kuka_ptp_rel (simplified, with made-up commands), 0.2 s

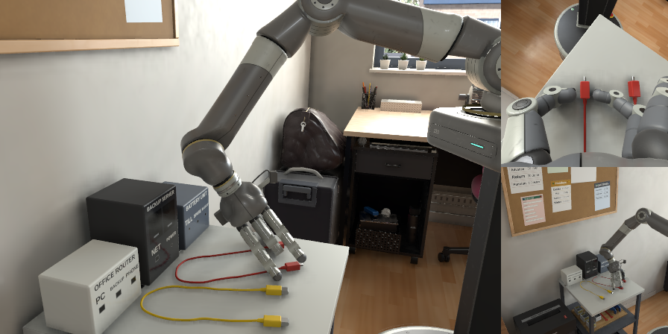R joints 23 68 21 81 -46 84 -110, 509 -77 7, -57 6 -82, -1 100 8, 26, tips 0 -25 156, 30 125 157, 0 24 160, -30 126 155. Torso joints 752. Base. Camera 740 754 468, -19 -93 -30, -98 20 1

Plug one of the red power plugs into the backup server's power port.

PTP_REL {A1 -0.01, A2 -0.04, A3 0.00, A4 0.05, A5 0.01, A6 -0.02, A7 0.03}
GRIP(20.2)
SET_thumb({thumb_x 0.0, thumb_y 6.9, thumb_z -2.9})
SET_middle({middle_x 0.0, middle_y -2.0, middle_z 0.0})
